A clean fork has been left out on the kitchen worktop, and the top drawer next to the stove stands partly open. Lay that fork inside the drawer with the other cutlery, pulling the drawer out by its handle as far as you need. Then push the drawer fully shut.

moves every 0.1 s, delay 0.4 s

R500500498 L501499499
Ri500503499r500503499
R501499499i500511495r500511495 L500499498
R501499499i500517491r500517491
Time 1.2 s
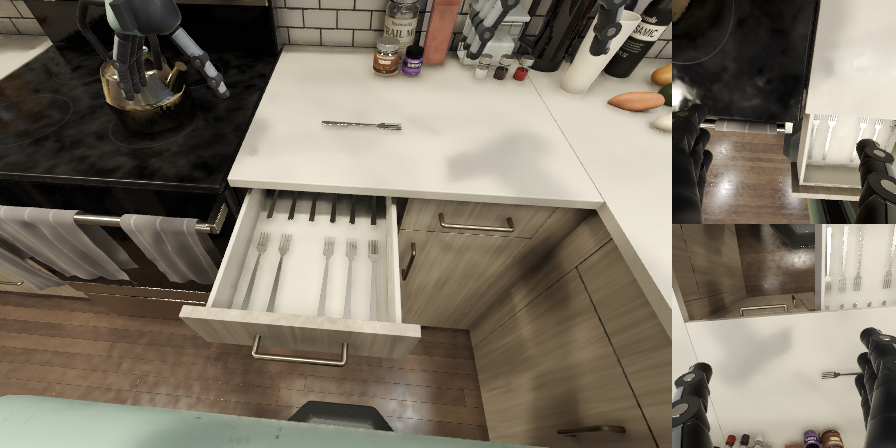C552 R556538347500600501400500508126t500425645i523574647m500574647r477574647e569477271 L431565370500600500600500492126t500576645i523426647m500426647r477426647e411495298

Ri500521487r500521487
Ri500516489r500516489
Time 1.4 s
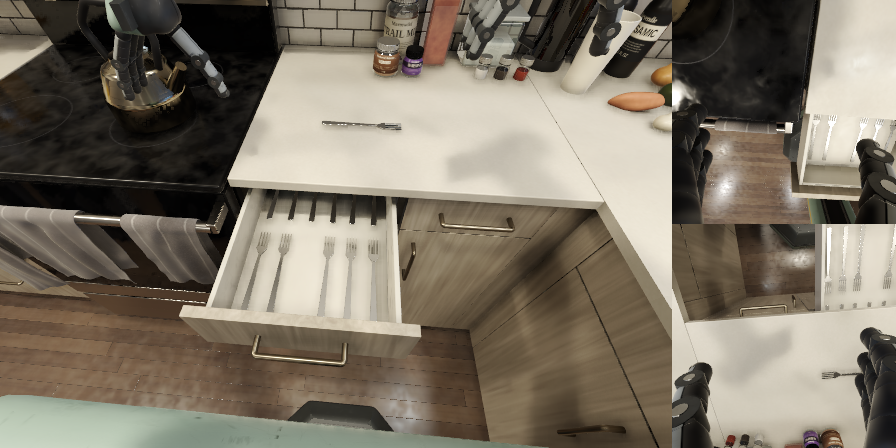C552 R556538347500600500400500508126t500425645i523574647m500574647r477574647e569477271 L431565371500600500600500492126t500576645i523426647m500426647r477426647e411495298

Ri500511492r500511492
Ri500507495r500507495
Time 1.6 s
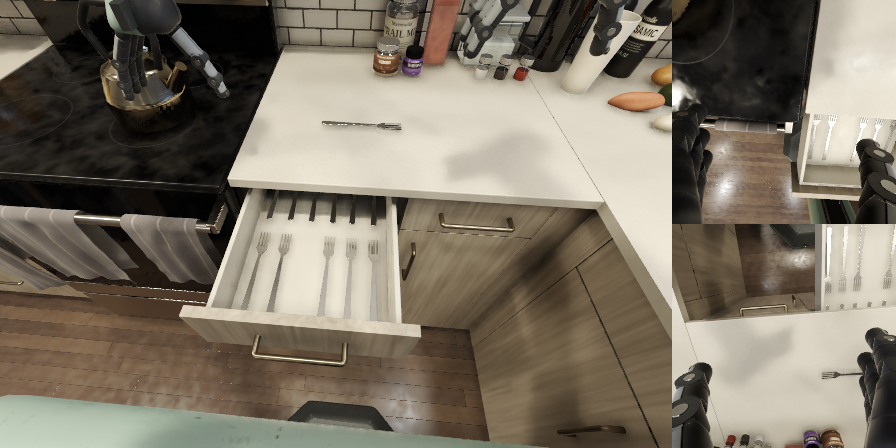C552 R556538347500600500400500508126t500425645i523580644m500574647r477580644e569477272 L430565370500600500600500492126t500576645i523426647m500426647r477426647e411495298

Ri500505496r500505496
hold
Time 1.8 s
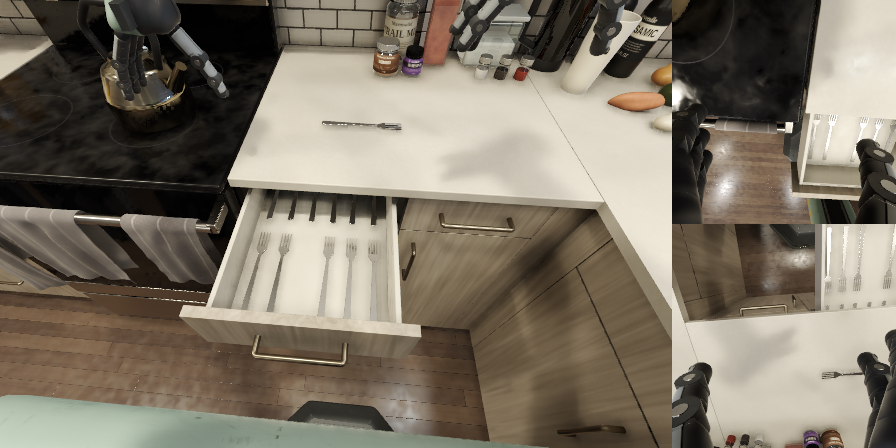C552 R556538347500600500400500508126t500425645i523593637m500574647r477593637e569477272 L431565370500600500600500492126t500576645i523426647m500426647r477426647e411495298

R499502501500502501500t500504500m500496500
R496506504500505501500t500507500m500493500e497503506
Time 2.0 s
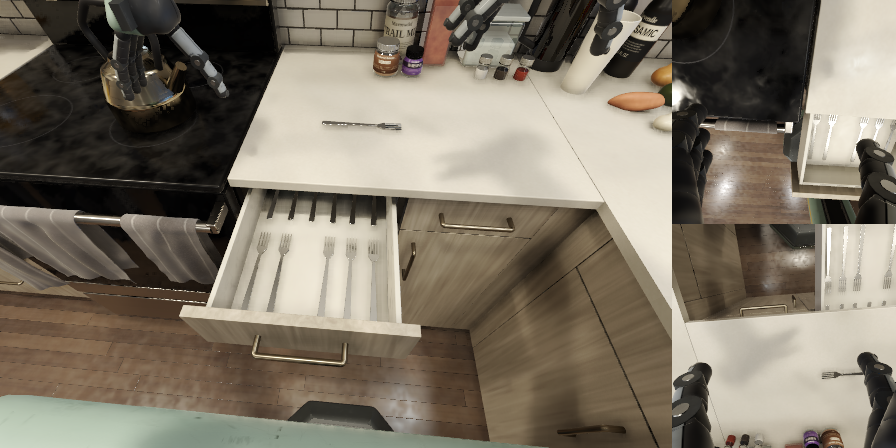C552 R556538347500600500400500508126t500424645i523599632m500574647r477599632e569477272 L430565370500600500600500492126t500576645i523426647m500426647r477426647e411495298

R493512510499508502500t500510500m500491500e495505510
R489517516499512503500t500511500m500490500e496509516
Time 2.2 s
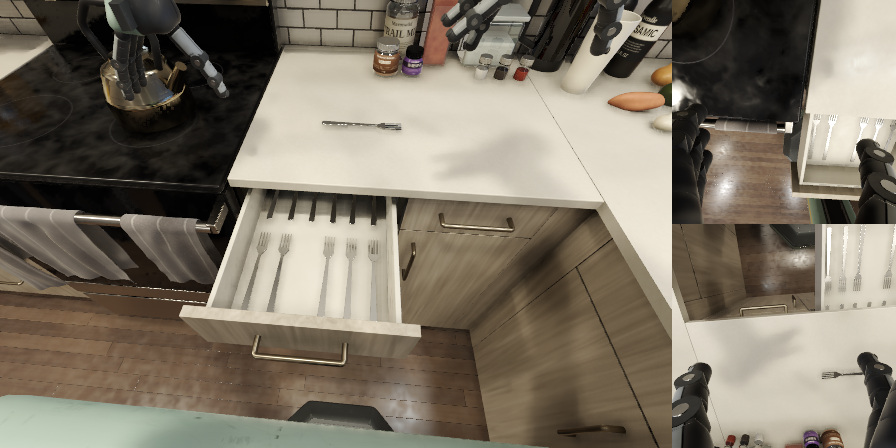C552 R556538347500600500400500508126t500424645i523602630m500574647r477602630e569477272 L430565370500600500600500492126t500576645i523426647m500426647r477426647e411495298

R487521520499515504500t500509500m500490500e498513520
R486523521499517504500t500508499m500489499e500517524
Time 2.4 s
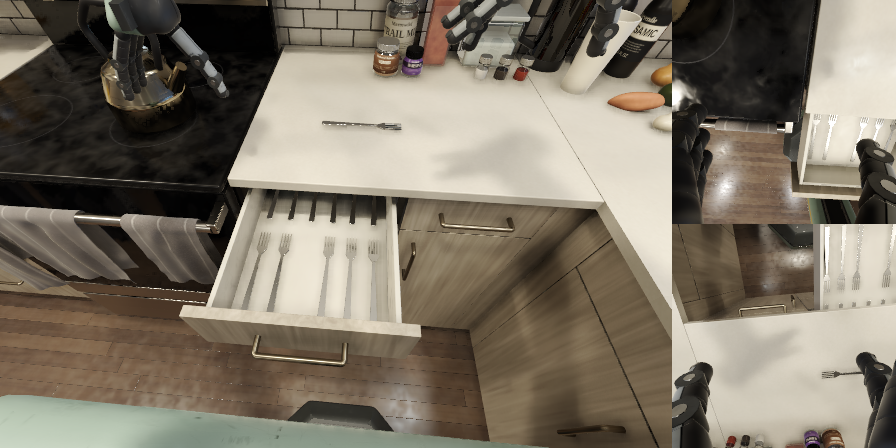C552 R555539348499600500401499510126t500427645i523600631m500571647r477600631e569477272 L431565370500600500600500492126t500576645i523426647m500426647r477426647e411495298

R486523521499517504500t500506499m500489499e501520527
R485523521499517505500t500506500m500489500
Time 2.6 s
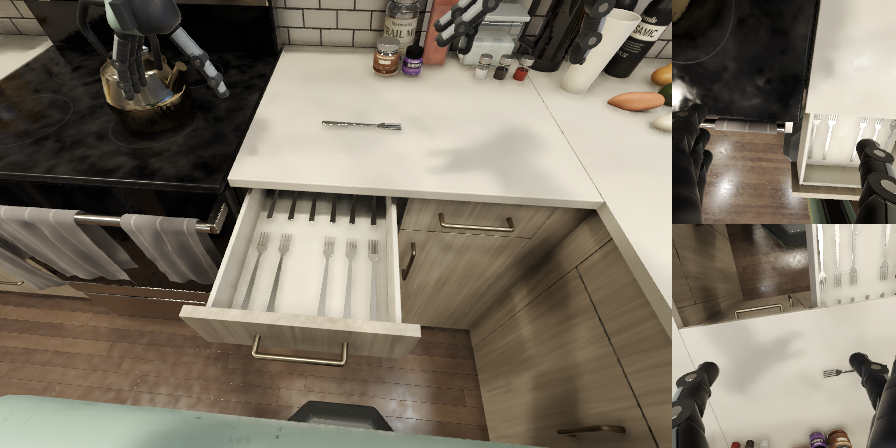C552 R553542350498600499401498517114t500433645i523600632m500565647r477600632e568478274 L431565370500600500600500492126t500576645i523426647m500426647r477426647e411495298

R485523521499517505500t500507500m500490499
R486523520498517505500t500508500m500489494
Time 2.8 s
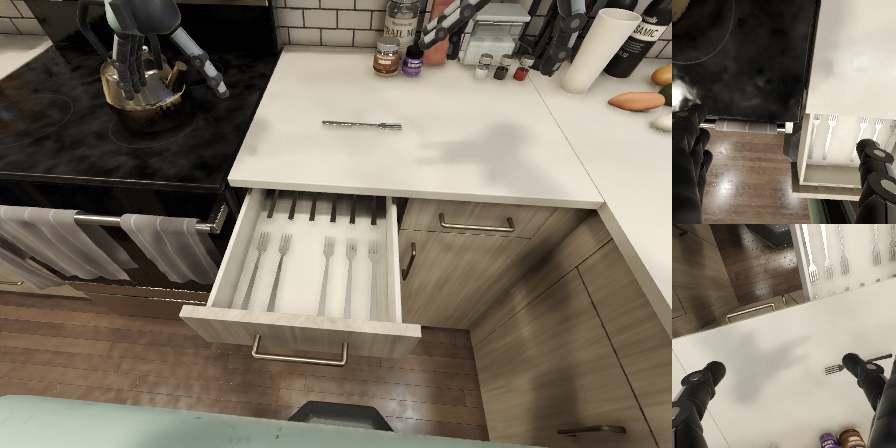C552 R550547355495600498404496529102t500438646i523600632m500559647r477600632e568481277 L431565370500600500600500492126t500576645i523426647m500426647r477426647e411495298

R485524520498518504500t500509500m500489489
R485523520499517504500t500509499m500489486e497521519
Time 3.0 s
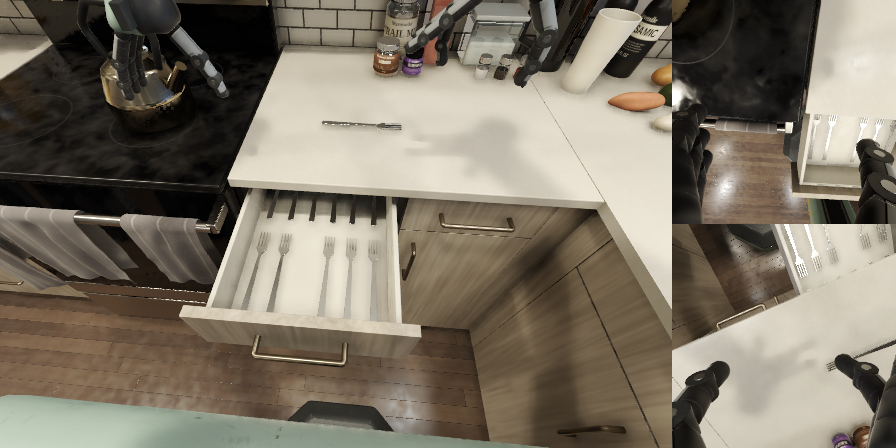C552 R547552360492600498409493541092t500442645i523600632m500551646r477600632e568485283 L431565370500600500600500492126t500576645i523426647m500426647r477426647e411495298

R485523520499517504500t500509496m500490490e498521517
R486522519499517505500t500509492m500490494 L501499498
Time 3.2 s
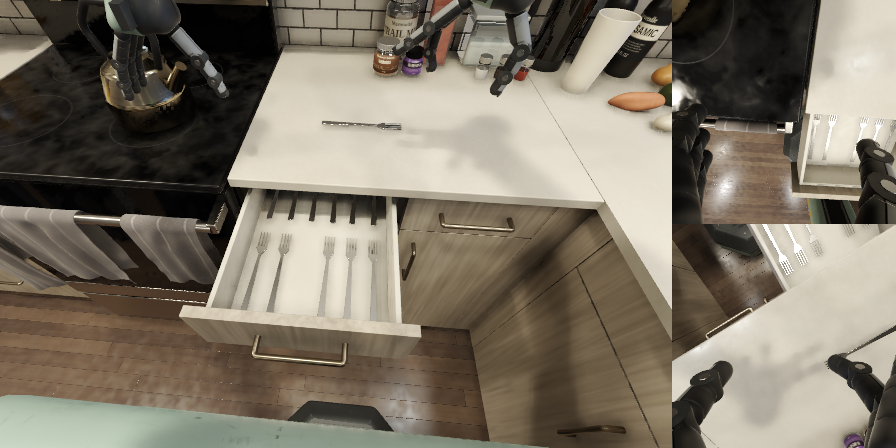C552 R543557365488599498416491553082t500445645i523600632m500545646r477600632e568489288 L431565370500600500600500492126t500576645i523426647m500426647r477426647e411495298

R485523519499517505500t500509489m500490498
R485524520499517504500t500509487m500490499
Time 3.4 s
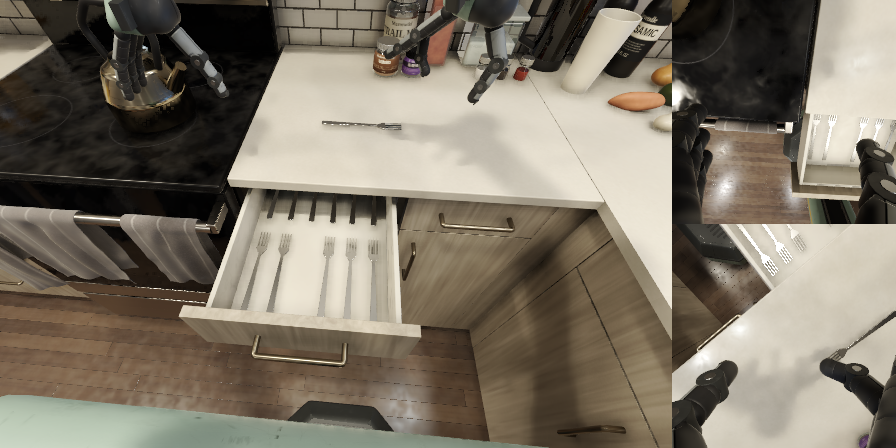C552 R540562370485599498424490564069t500450645i523600632m500537638r477600632e567495293 L431565370500600500600500492126t500576645i523426647m500426647r477426647e411495298

R485523520499517504500t500509490m500495500
R485523520499517505500t500508494m500495500
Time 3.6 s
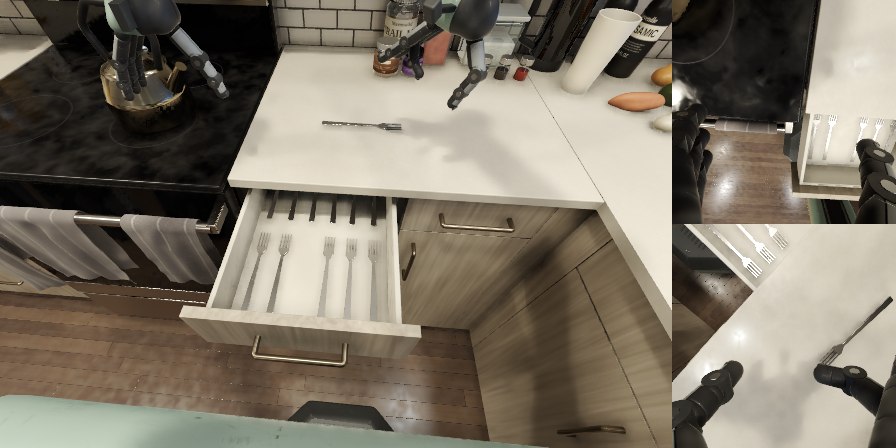C552 R536568374481598499433488574057t500456643i523600632m500530632r477600632e567499297 L431565370500600500600500492126t500576645i523426647m500426647r477426647e411495298

R485523521499517504500t500507498
R485523522499517504500t500506500
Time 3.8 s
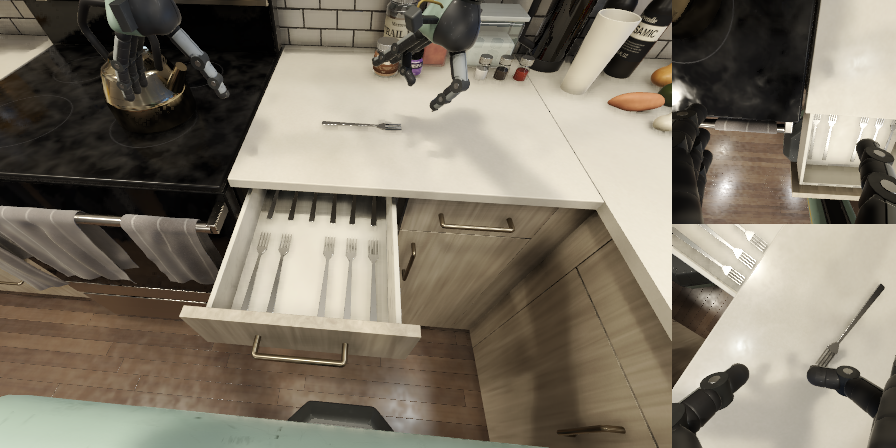C552 R533573379478597500444487582044t500462637i523600632m500524630r477600632e566504301 L431565370500600500600500492126t500576645i523426647m500426647r477426647e411495298

R484523522499518504500t500507501
R485523522499517504500t500506501
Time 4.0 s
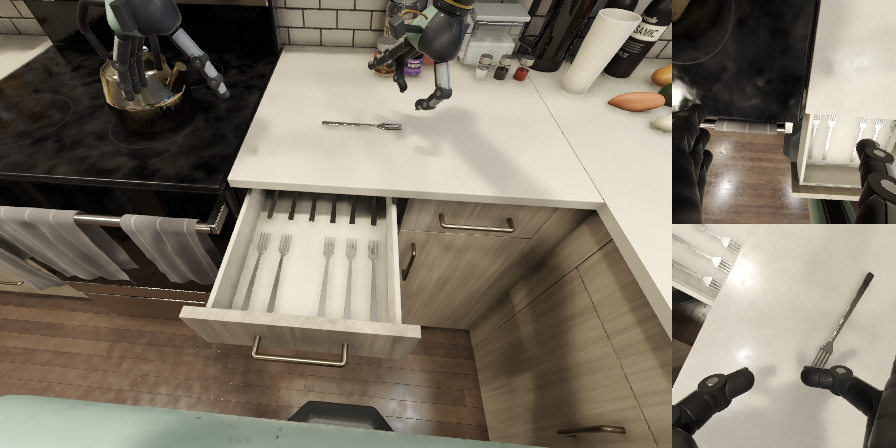C553 R529578384475597502456487589035t500468629i523600632m500521630r477600632e563510305 L431565370500600500600500492126t500576645i523426647m500426647r477426647e411495298

R485523522499517505500
R486521522500516504500t500504500
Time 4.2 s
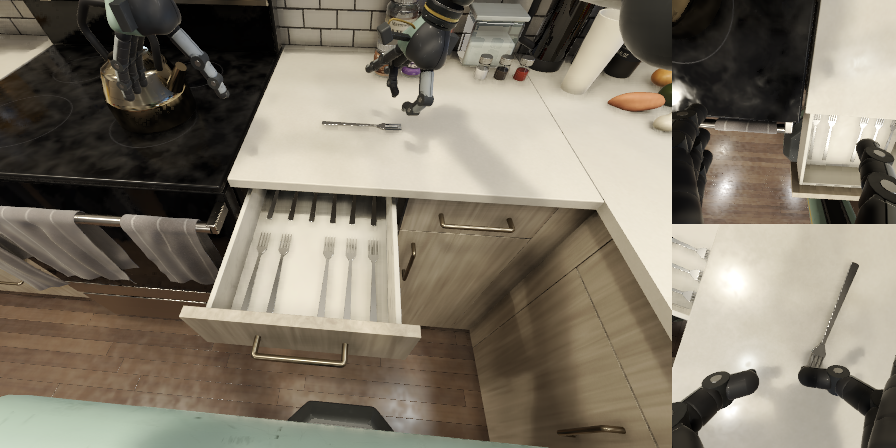C552 R526583389472596504468487594029t500472628i523600632m500519630r477600632e560516308 L431565370500600500600500492126t500576645i523426647m500426647r477426647e411495298

R488518519500514503500t500502499i500502498m500495498r500502498e484528505
R490516515500512503500t500501500i500503497m500500501r500503497e492521503
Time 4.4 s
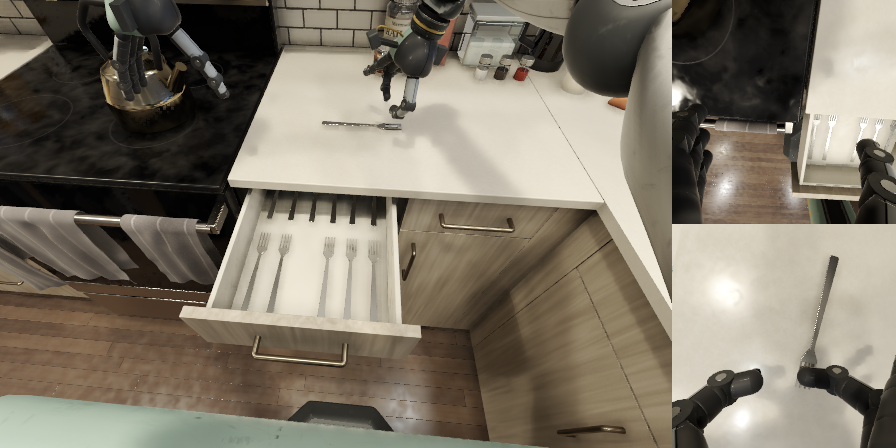C553 R522589394470595506482488598025t500475629i523600632m500518630r477600632e555523311 L431565370500600500600500492126t500576645i523426647m500426647r477426647e411495298

R493511511500509503500t500501499m500498499e496517503
R496508507500506502500t500501500m500502501
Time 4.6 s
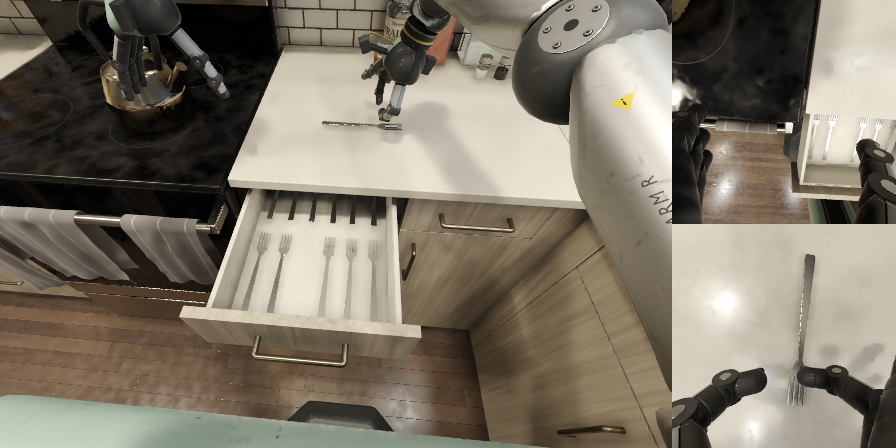C553 R519594400468594509495489599023t500478629i523600632m500518630r477600632e548530313 L431565370500600500600500492126t500576645i523426647m500426647r477426647e411495298

R498504503501504501500
hold
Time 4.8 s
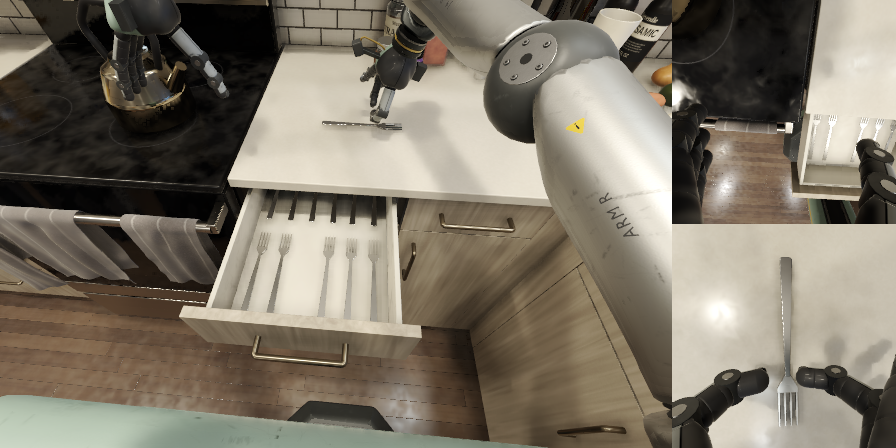C553 R516598404467594512505489599019t500479629i523599632m500516630r477599632e544536313 L431565370500600500600500492126t500576645i523426647m500426647r477426647e411494298

hold
hold
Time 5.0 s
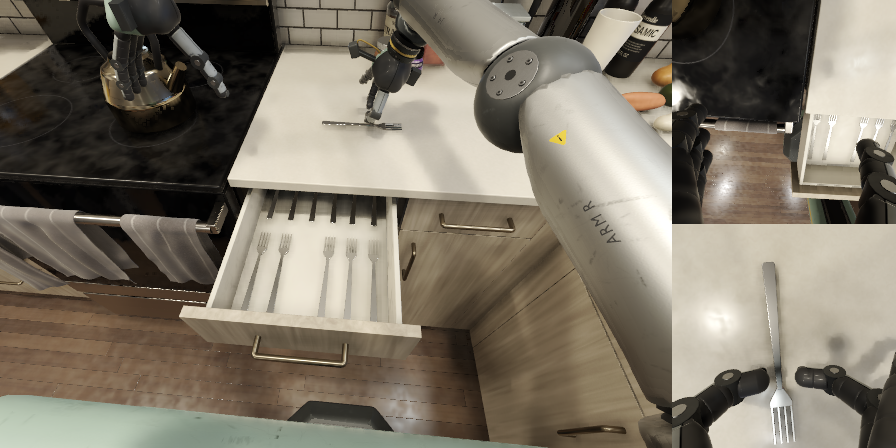C553 R514600407466593513511490599019t500479629i523599632m500516630r477599632e543539314 L431565370500600500600500492126t500576645i523426647m500426647r477426647e411494298

hold
hold
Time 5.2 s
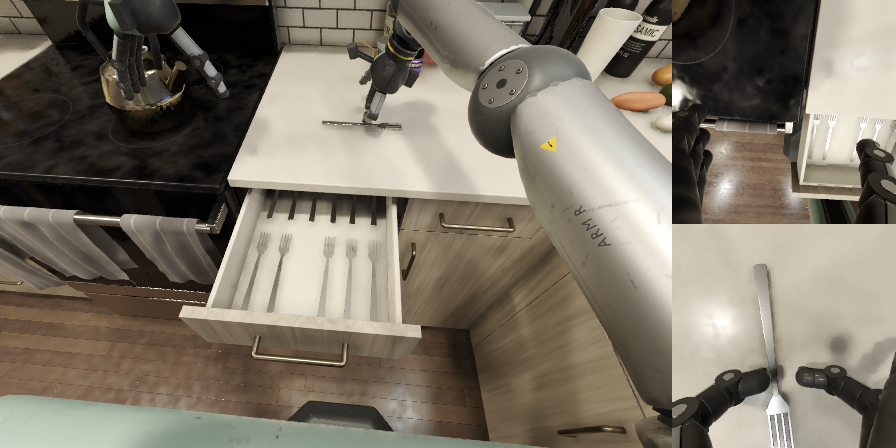C553 R514601408466593514513490599020t500480629i523599632m500517630r477599632e542541314 L431565370500600500600500492126t500576645i523426647m500426647r477426647e411495297

R502501496
R503503495
R503504494500499500500e506499501
R503503493e508496501
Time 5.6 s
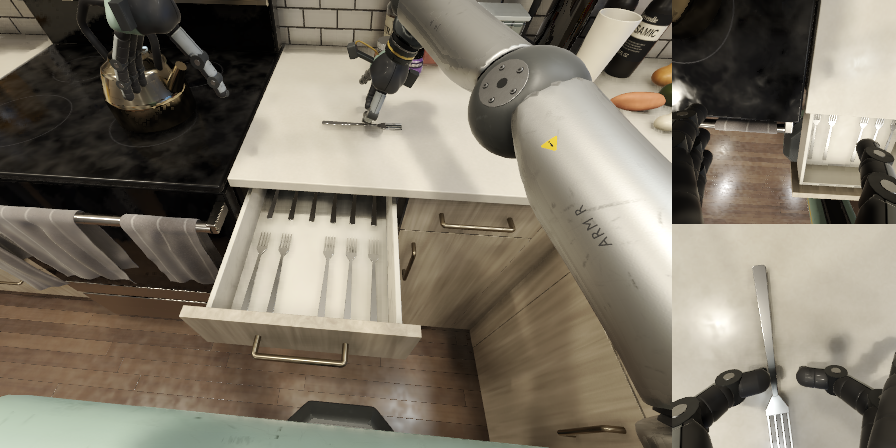C553 R514601408466593515513489599020t500480629i523599632m500517630r477599632e542541314 L431565370500600500600500492126t500576645i523426647m500426647r477426647e411495298

R504503494
R503503494
